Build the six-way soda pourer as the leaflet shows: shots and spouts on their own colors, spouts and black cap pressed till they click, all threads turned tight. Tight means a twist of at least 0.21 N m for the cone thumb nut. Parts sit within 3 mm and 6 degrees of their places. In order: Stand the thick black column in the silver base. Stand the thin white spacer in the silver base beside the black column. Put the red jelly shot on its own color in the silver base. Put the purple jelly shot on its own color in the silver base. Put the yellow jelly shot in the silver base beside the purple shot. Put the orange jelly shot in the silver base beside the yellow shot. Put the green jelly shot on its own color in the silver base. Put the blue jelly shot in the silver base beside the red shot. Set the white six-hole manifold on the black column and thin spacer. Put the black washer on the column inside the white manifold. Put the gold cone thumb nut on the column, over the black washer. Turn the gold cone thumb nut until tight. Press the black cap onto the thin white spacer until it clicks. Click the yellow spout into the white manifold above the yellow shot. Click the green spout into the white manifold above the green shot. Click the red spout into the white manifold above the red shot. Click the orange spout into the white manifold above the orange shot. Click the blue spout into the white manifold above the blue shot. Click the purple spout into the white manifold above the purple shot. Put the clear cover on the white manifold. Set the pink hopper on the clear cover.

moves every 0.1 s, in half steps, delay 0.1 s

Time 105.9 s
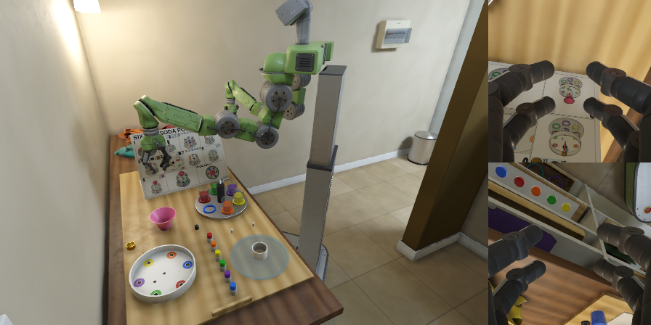C528 R473655674489598484583500444045t518469646i518531646m482531646r482469646e535621638 L409635494500600500417500444026t519521646i518479646m482479646r482522646e482594509

hold
R502498500
Re505458495
Re505458495
Re505458493
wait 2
R502498500 B499500503
B497500512
B494499526
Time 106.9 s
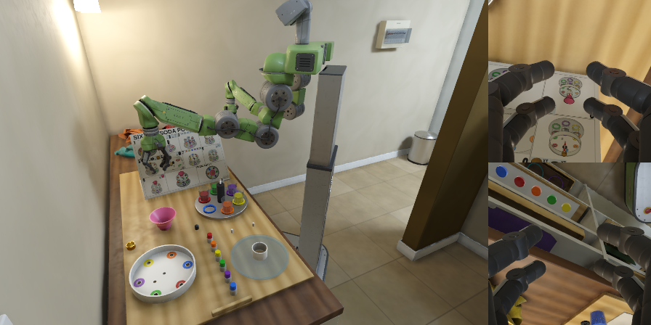C528 R472655673489598484583500445045t518469646i518531646m482531646r482469646e535621637 L409635493500600500418500443026t519521646i518479646m482479646r482522646e483594507

B491498539
R506496497500500500500 B488498551
B486498560
R504498497 B485498568
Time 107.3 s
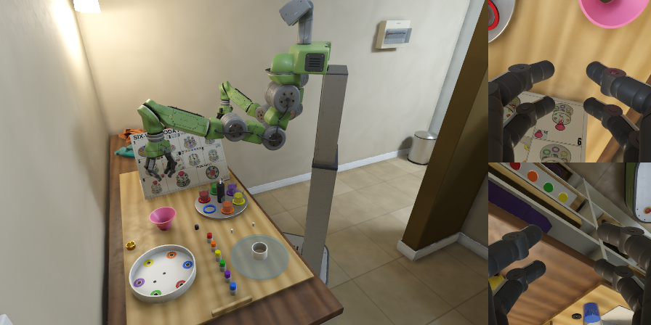C528 R464655662491598483589500454045t518469646i518531646m482531646r482469646e530621633 L420635476500600500424500435026t519521646i518479646m482479646r482522646e491594499

B484497572
B483497575
B483497574
B484497572
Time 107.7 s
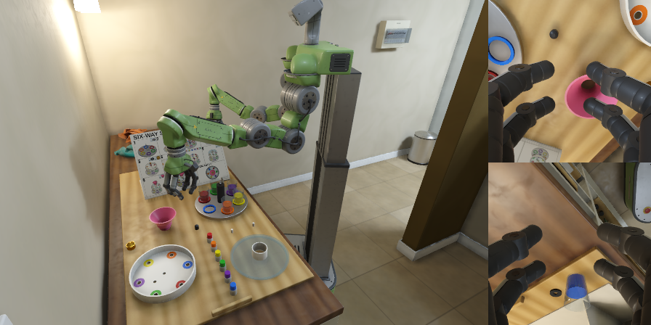C528 R451655635495598481597500474045t518469646i518531646m482531646r482469646e522621622 L448635444500600500440500420026t519521646i518479646m482479646r482522646e512594482

B485497567
B486498559
B489499548
B492499537
